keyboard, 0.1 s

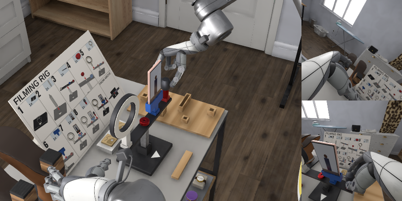R 48 861 1099, -26 85 -45, -87 0 48, 27, tips 15 28 134, 27 71 136, 7 71 135, -11 47 60. L -158 742 639, -15 43 89, 97 -12 22, 104, tips 9 10 133, 25 -112 135, 6 -113 135, -11 -113 131. Base. Camera 1072, 0 65 76, 100 0 0

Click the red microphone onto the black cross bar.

R> x1 middle 0 1 0
